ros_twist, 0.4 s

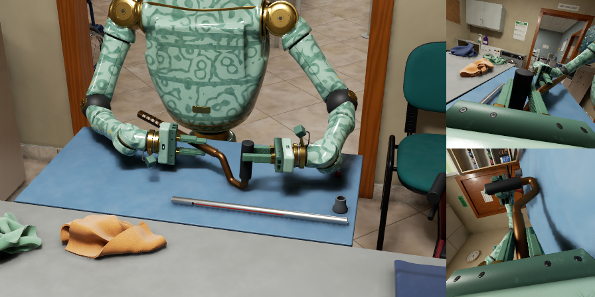R 426 58 877, -10 99 -8, 4 -8 -100, 24. L 517 199 916, 16 -99 4, -99 -16 0, 30. Base. Camera 2078 417 1780, -87 -16 -47, -17 98 -1

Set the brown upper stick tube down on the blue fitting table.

right_twist: {linear: {x: 0.000, y: 0.000, z: 0.000}, angular: {x: 0.00, y: 0.00, z: 0.00}}
right_gripper: {position: 0.000}
left_twist: {linear: {x: -0.001, y: -0.001, z: -0.006}, angular: {x: 0.00, y: 0.00, z: 0.00}}
left_gripper: {position: 0.020}
cmd_vel: {linear: {x: 0.000, y: 0.000}, angular: {z: 0.000}}
